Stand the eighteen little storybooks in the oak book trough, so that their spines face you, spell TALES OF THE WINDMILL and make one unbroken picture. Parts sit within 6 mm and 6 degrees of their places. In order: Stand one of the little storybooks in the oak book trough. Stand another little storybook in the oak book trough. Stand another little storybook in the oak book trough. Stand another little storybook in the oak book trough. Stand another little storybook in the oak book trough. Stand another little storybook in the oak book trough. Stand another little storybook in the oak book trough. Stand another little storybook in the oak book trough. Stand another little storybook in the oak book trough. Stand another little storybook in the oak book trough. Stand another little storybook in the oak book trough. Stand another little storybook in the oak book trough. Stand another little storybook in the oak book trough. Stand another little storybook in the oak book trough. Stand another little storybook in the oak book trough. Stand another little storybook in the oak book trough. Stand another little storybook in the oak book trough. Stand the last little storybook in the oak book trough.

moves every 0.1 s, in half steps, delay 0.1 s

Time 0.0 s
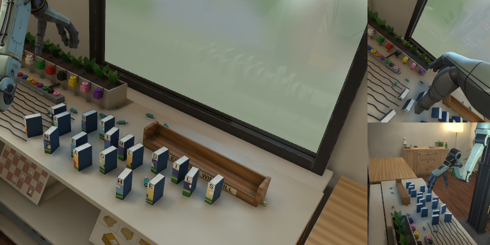C531 R399626561500600500551500586115t519487648i527625649m505626650r484626645e384628470

hold
Rm500498500
Ri497500500m500477498r500488501
Ri495500500m501448482r500451492
Ri493500499m502435455r502430465
Rm502453450r503440438
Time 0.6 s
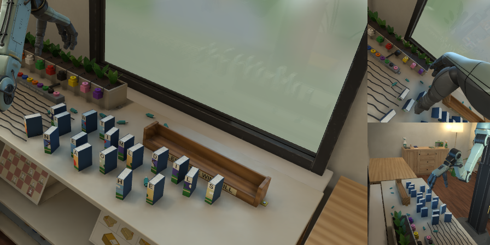C531 R399626561500600500551500586099t519487648i524624649m506586640r483593643e384628470

Rm502479464r504471444
Rm501495485r501494469
Rm501498492
Rm500500494r500500498
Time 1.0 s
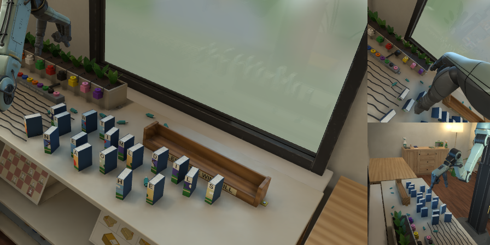C531 R399626561500600500551500586080t520487647i520621650m508552594r487548581e384628470

R500506500
R500520500e500518500
R500532500e500534502
R500536500e500540502
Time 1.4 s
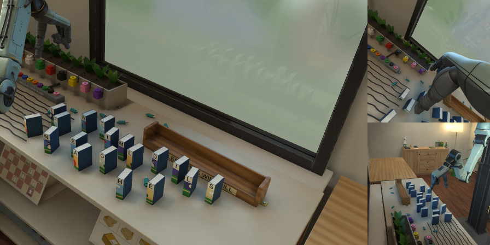C531 R399629560500600500551500586081t520487647i520621650m508553590r487548580e384629470

R500528500e500530502
R500514500e500516500
hold
hold
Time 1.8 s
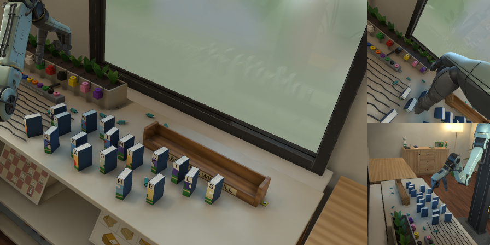C531 R399634561500600500551500586081t520487647i520621650m508553590r487548580e384636470

hold
hold
R512500482502498498500t500503501i500498500
R525500460503496496500t500506501i500494500
R540502436505492491500t500509501i500492500
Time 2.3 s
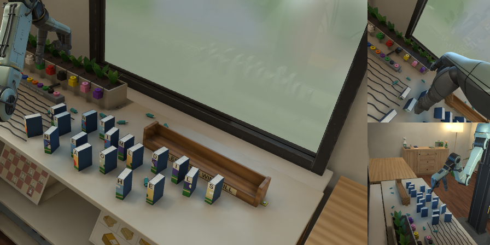C531 R401634558501600501550499586078t520488648i520617651m508553590r487548580e385638467

R552504420504490487500t500510500i500493499
R557506414506488485500t500511500i500493499
R557506412508486483500t500511500i500496500
R558508408508486483500t500505500i500496500
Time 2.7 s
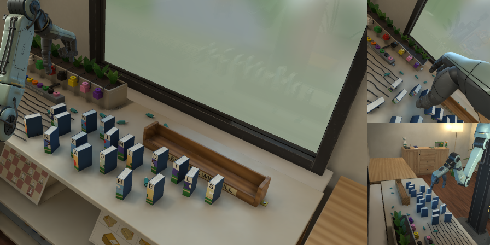C531 R412635541511599507542489590060t520502649i520608650m508553590r487548580e389648452

R558508408508484483500t500501500i500499500
R559508409508484481500t500507500i500490500m500500498r500500498
R559510409510484481500t499501500i499499500m500500499r500500499
R557512410510484481500t500506500i500495500
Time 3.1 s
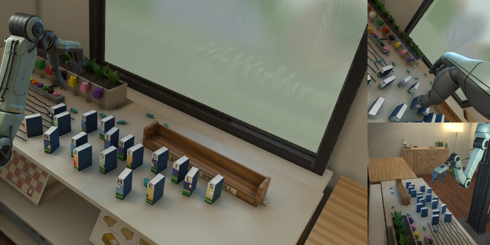C531 R424636524522596515531479593053t520506649i520604650m508553589r487548580e391655437

R557510410508486481500t500498500i500504500m500500501r500500501
R553510416508486481500t500499500
R550510423508488483500
R547510427506490485500
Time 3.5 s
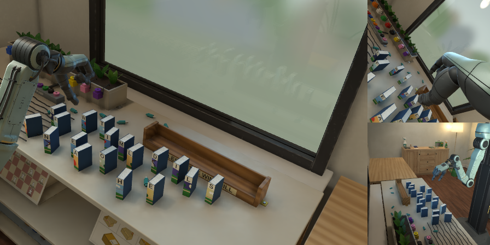C531 R437638505533591525516468594051t520508649i520604650m508553589r487548580e389661415

R545510431506490487500
R544510434504490487500
R544510436504492487500
R544510436505492489500
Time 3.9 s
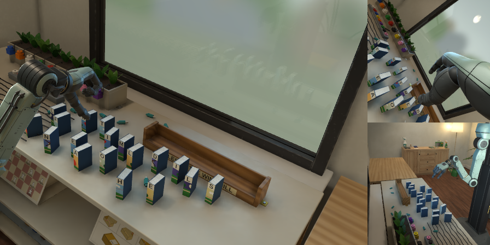C531 R449640488541585534503462592052t520508649i520605650m508553589r487548580e381662402

R540510440503492492500
R532510451501494494500
R522508467501498496500
R512504486
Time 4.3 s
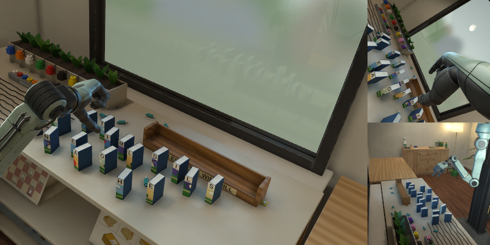C531 R456641477543581539496459591052t520508649i520605650m508553589r487548580e379662401

R504500497
hold
hold
R487500520498502502500
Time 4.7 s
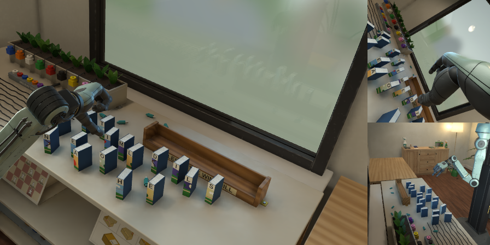C531 R458642475544581539495459591052t520508649i520605650m508553589r487548580e378662401

R473502540499506504500
R464508551497510506500
R459512554497512508500
R455512554499514510500
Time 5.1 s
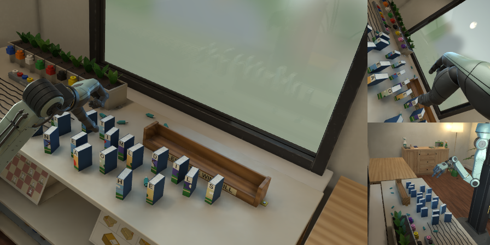C531 R453643482543583536501460592052t519508649i520605650m508553589r487548580e378662400

R456512548499514510500
R459514544497512508500
R461516541497512508500
R463516541499512510500
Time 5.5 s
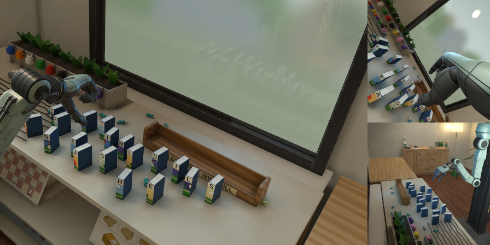C531 R444646492541587529513463592052t519508649i520605650m508553589r487548580e378662398

R463516539499512510500
R461516538497512510500
R459518538497514510500
R461518538497514510500
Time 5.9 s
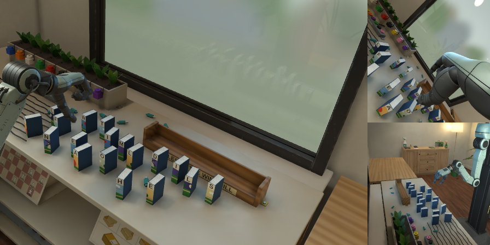C531 R435650501536590524525466591052t519508649i520605650m508553589r487548580e380662400

R460518536497514510500
R460518536497514510500
R460520534497514510500
R458522534498514512500
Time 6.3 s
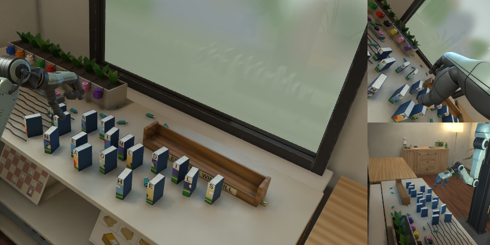C531 R425654510531593517539471587052t519508649i520605650m508553589r487548580e382662407

R443530544496518517500
R430538554494524519500
R423544559495528521500
R421546559495528521500
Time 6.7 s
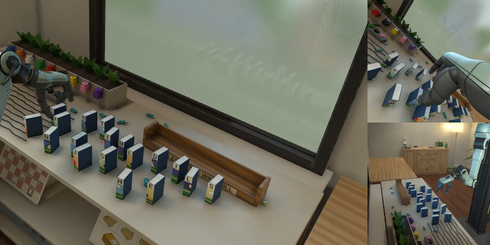C531 R411662520521597510556480580052t519508649i520605650m508553589r487548580e381661419

R423548557495526521500
R427548556494524519500
R431550556496522519500
R434548553496520517500
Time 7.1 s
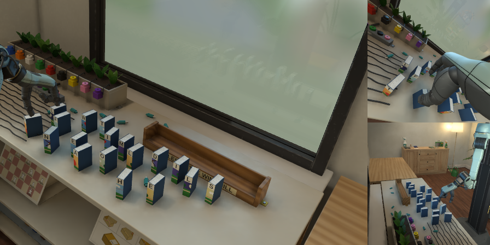C531 R394673532508600502573492568052t519508649i520605650m508553589r487548580e377657432

R449540541498514512500
R465528529499510508500
R482514515
hold
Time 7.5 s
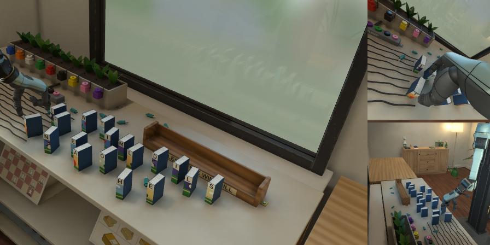C531 R383681540501600500580500559052t519508649i520605650m508553589r487548580e374655439

hold
hold
R500524498t500501500i500499500
R498544498t500505500i500496500
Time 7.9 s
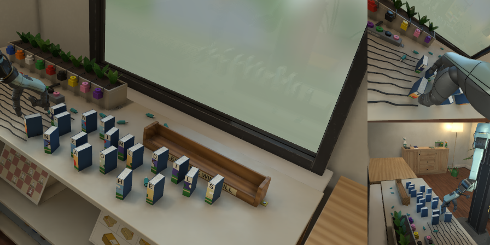C531 R383681540500600500580500560052t519508649i520605650m508553589r487548580e374655439

R498540498500502500500t500508500i500492500
R500524500t500511500i500490500
Rt500510500i500490500
R500502500t500508499i500492499m500500499r500500499
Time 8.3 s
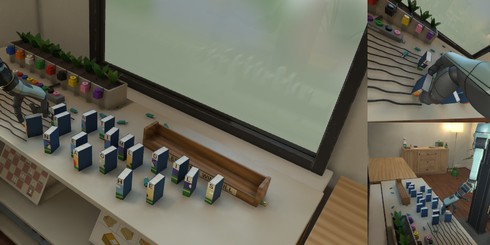C531 R382689540500600500581500559041t519515649i520597650m508553589r487548580e374656437

Rt502518497i502483497m500500496r500500497
R500496500t503530493i504471493r500500496
R500480500t502532492i504468492m500500496
R500458500t502535491i504465491m500500496r500500496
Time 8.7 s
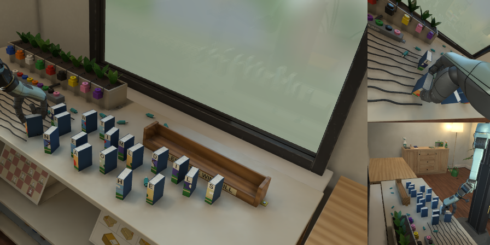C531 R383689540500600500581500559032t520521648i520592650m508553586r487548576e374656437

R500430500t502532492i504467492m500500496
R504410499t502528494i504471494m500500496r500500497
R524410501500496500500t501523496i503476496m500500496r500501497
R549422502500494500500t501518497i502481497r500501497
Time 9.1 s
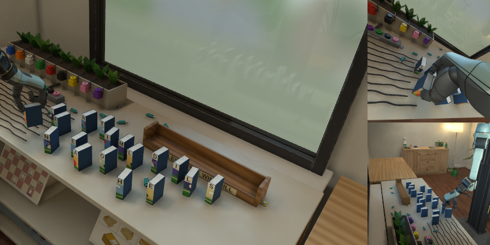C531 R383673540500600501580499559032t519521648i520592650m508553581r487548573e374653443

R577446500498494500500t501514498i502485498m500500497r500501497
R597466501498494502500t501511499i502489499m500501497r500501497
R605480500500492502500t500509499i501491499
R607484502502492500500i501490499r500501498
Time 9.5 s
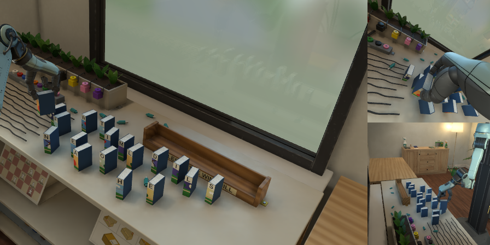C531 R398663540499600500578501563033t519520649i520592650m508553577r487550569e379652446

R607486502502492498500t501513498i501488498r500502499
R605490500500492500500t501515498i501485498
R605492500500492500500t501516498i501484498
R607494502502490500500i502484497
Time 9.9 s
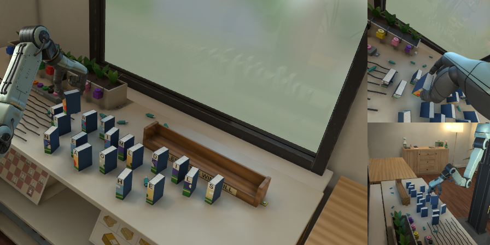C531 R425660541498600500573501568034t519520649i519592650m508554576r487552567e392650448

R607494502502490500500
R607494500502492500500t501515498i502486498
R607494500502492498500t501514498
R607494500502492498500t501515498
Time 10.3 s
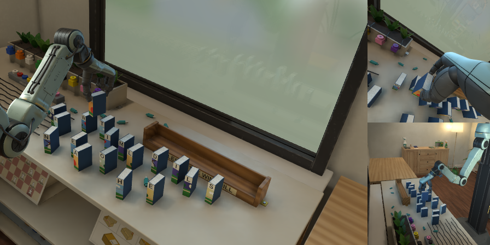C531 R445659541498600500568501573034t519520649i520591650m508554576r487552567e401648449

R605496502502492500500
R605498502502492500500
R607498502502492500500
R607496500502492500500
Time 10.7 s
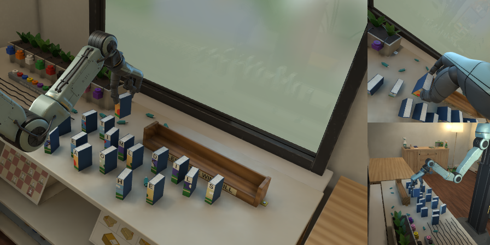C531 R472658542498600501563501578034t519520649i520592650m508554576r487552567e417640453

R603496500502494500500
R595498501502494498500
R575500502
R551500501500498500500
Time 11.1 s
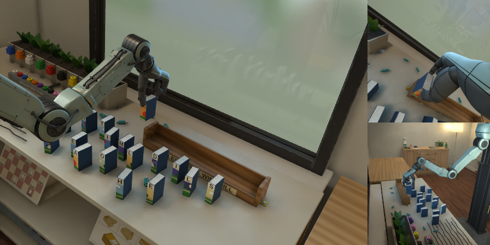C531 R494658542498600501558501581034t519520649i520592650m508554576r487552567e429632455

R522498501
R506498501502500498500
hold
hold
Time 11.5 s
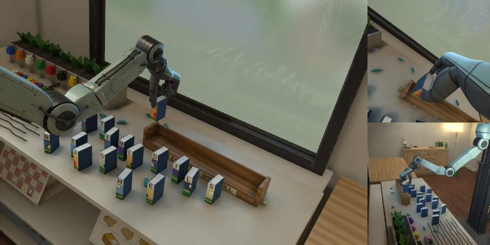C531 R499658542498600501558500582034t519520649i520592650m508554576r487552567e431630455

hold
hold
R498514500500502500500
R496530499502502500500
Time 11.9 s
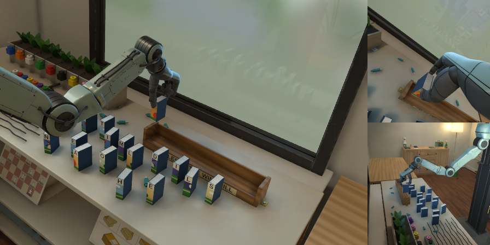C531 R499659542498600502558500581034t519520649i520592650m508554576r487552567e431631455

R496550499
R498562500
R500566502502500500500
R501558504
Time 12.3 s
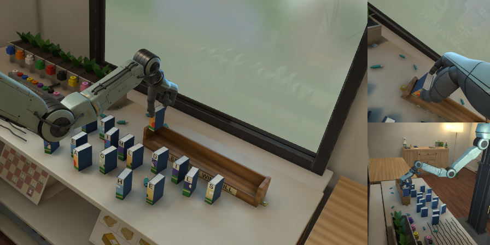C531 R498670542498600502558499581034t519520649i520592650m508554576r487552567e429634453

R499548504
R497536504502500498500
R496524503
R496514503500502500500
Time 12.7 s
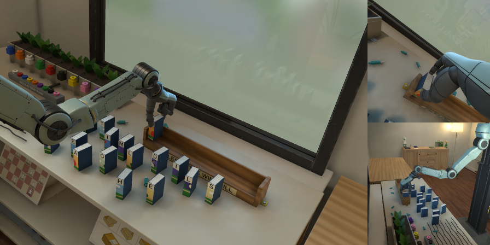C531 R498680543499600504558498581034t519520649i520592650m508554576r487552567e427636451

R498508502
R500504500498500502500
hold
hold
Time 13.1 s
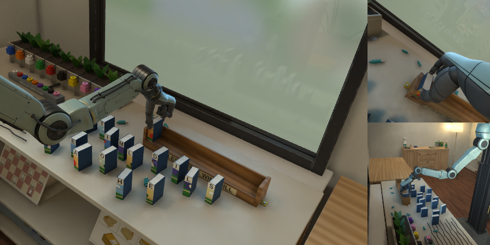C531 R498682543497600503559500581034t519520649i520592650m508554576r487552567e427635452

R500498500
hold
Rt501511499i501489499
R498500502498500498500t500504500i500496500
R498502502497500496500t500499500i500501500
hold
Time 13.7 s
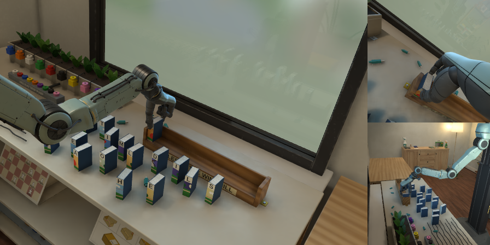C531 R498682543498600502559500581034t519520649i520592650m508554576r487552567e427635452

R498498500t500499500i500501500
R498490500t500499500
R498478498t500497500i500503500
R496458497t500494500i500507500m500499504r500498503
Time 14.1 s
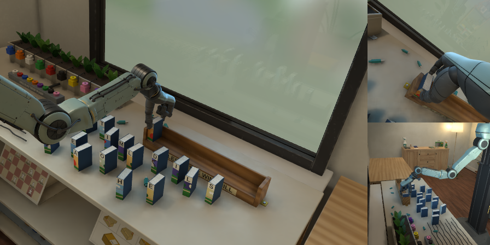C531 R497681543499600501559499581037t519518649i520594650m508554576r487552567e427635452

R487446490t500491500i500509500m500499508r500497507
R460462471t501491500i500508500m500498509r500497508
R435488452498502500500m500500507r500498507
R422504442m500500505r500500505
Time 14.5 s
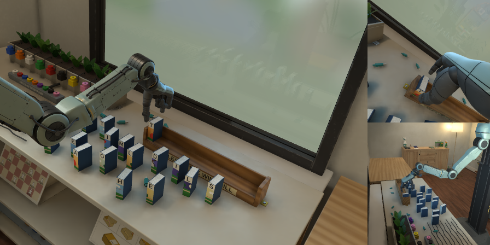C531 R493672540499600502559499581049t519510649i519603650m508552583r487549574e424638450

R415508439498504500500t500499500m500501504r500500504
R415514437
R415518437498502502500
R417520436498502502500
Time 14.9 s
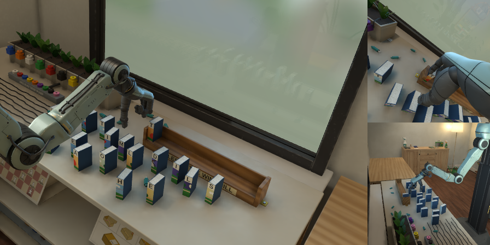C531 R474673526500600502561499579053t519507649i519605650m508553589r487548579e407653435

R417520436496504501500
R415520439496504501500
R417520438
R419522440498502502500
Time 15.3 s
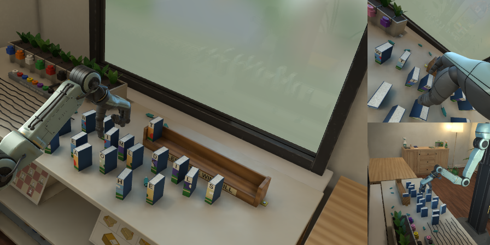C531 R458676514501600501563499578053t519507649i519605650m508553589r487548580e397658424

R422522442
R437518454498502502500
R457514467
R478508483
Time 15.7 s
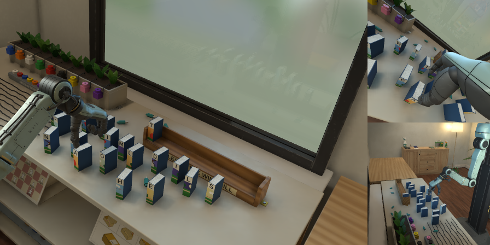C531 R441680501500600501565499576053t519507649i519605650m508553589r487548580e384662407

hold
hold
hold
R498524500
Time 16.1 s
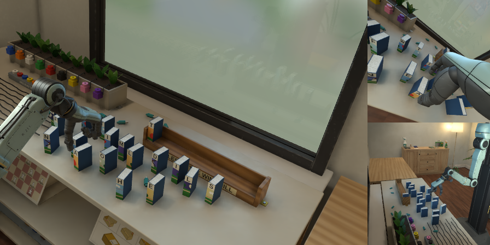C531 R439681499500600500565500576053t519507649i519605650m508553589r487548580e383662407

R498544500t500503500i500497500
R500540500t500507500i500493500
R500524500t500510500i500490500
Rt500510500i500489500
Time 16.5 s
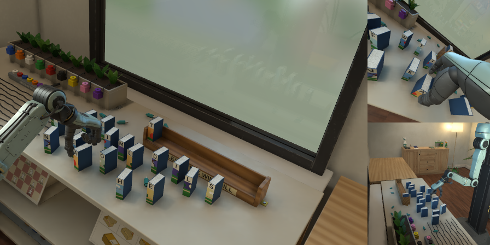C531 R439688499500600500564500577049t519509649i519602650m508553589r487548580e382662404

R500502500t500509500i500496500
Rt500502500i500496500
R500496500t500503499i500494499
R500480500t501516497i502479496m500500497r500500497
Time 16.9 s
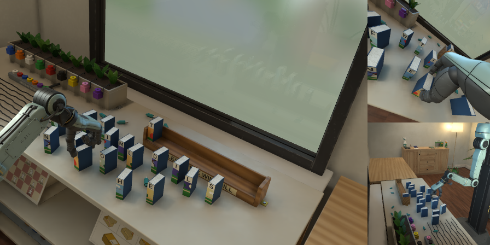C531 R438689499500600500564500576036t519518649i519593650m508553589r487548580e382662404

R502458500t502530493i504469492m500500496r500500496
R509430505t503534492i505467491
R520412512i505468492m500500496r500500496
R542414527500498500500t502529494i504470493m500500496
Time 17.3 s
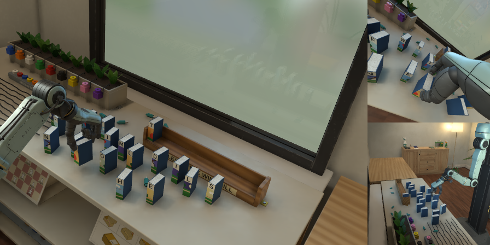C531 R440678500500600501565500576033t519520648i520590649m508553585r487548576e386662411

R566430540500496500500t502525495i503474494m500500496r500500497
R583446547t502521497i503478496m500500496r500501497
R589460551500496502500t501515498i502484498m500500496r500501497
R592468554t501511499i502487499r500501497
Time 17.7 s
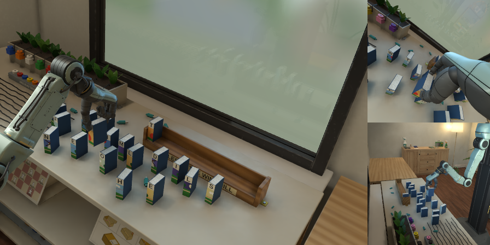C531 R452665507500600500563500578033t519519649i519590650m508553581r487549572e397658424

R594476554500496500500t501510499i501490499m500500497r500501497
R594482556t500508499i501491499m500501497
R594486556502496500500t500506499i500494499m500501498r500502499
R594490556m500501500
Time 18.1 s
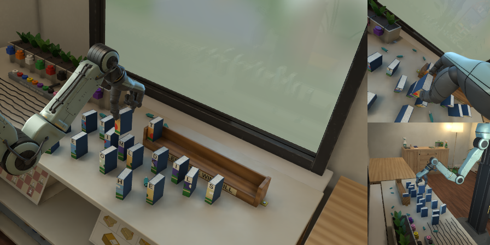C531 R475659521498600500560502580035t520518649i520590650m508554576r487550568e416647441

R594494554504498497500t500508499i501493499m500500502r500501501
R592496554504498497500t501512499i502489498m500500501
R585498551t501516498i502485497r499500500
R568498539502498498500t501518498i502483497m500500499
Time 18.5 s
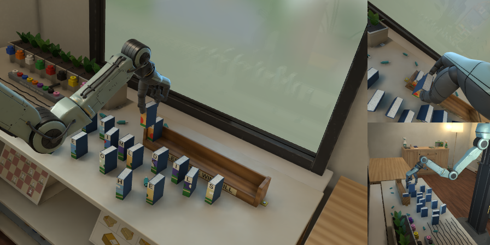C531 R493658532497600500558501581035t519518648i519590650m508554577r487552569e427638449

R546500528t501519497i502482497r500500499
R522500515t501520497r500500499
Rt501518498i502483497m500500499
Rt501516498i502484497
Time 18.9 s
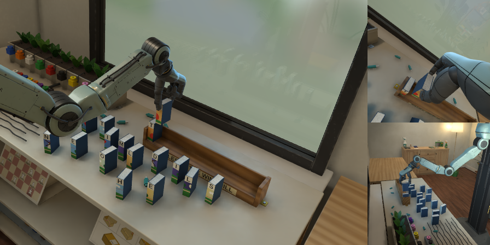C531 R504657538497600500558501582034t519519648i519590650m508554576r486552568e434629454

R498500500502500500500t501515498i502485497
Rt501514498i502486498
Rt501513498i502487498
R498504500
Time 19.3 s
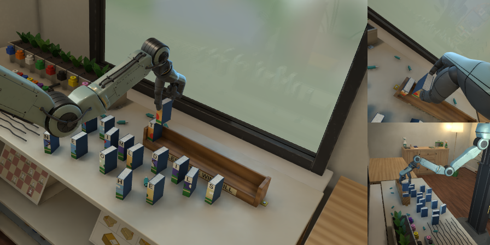C531 R504657538498600502558500582034t519519649i519590650m508554576r486552568e434630454

R498516500502500502500
R498530500503500504500t501515498i502486498
R500550500502500502500t501517498i502484497
R500564502
